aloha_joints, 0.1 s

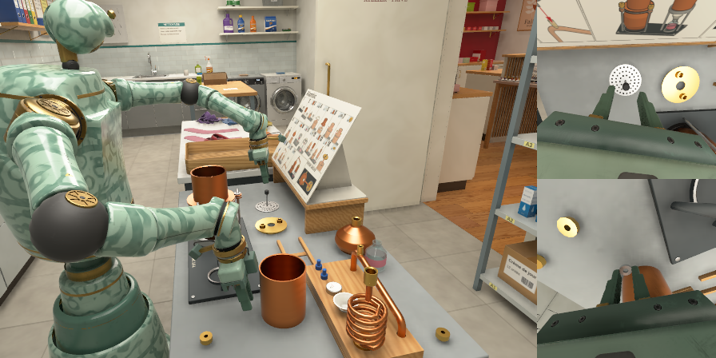R joints 63 70 -84 113 78 -77 -92, 427 -361 54, 20 -6 -98, 27 96 0, 20. L joints 96 31 -110 77 109 -74 53, 592 195 121, 15 -4 -99, -26 -96 0, 40. Torso joints 320. Base. Camera 355 -977 582, 19 91 -36, 98 -22 -3
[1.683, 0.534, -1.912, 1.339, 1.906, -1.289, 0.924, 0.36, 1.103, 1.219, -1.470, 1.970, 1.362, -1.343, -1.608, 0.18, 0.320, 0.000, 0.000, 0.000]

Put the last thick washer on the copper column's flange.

[1.682, 0.533, -1.911, 1.338, 1.906, -1.288, 0.923, 0.36, 1.197, 1.235, -1.435, 2.087, 1.507, -1.525, -1.481, 0.00, 0.320, 0.000, 0.000, 0.000]
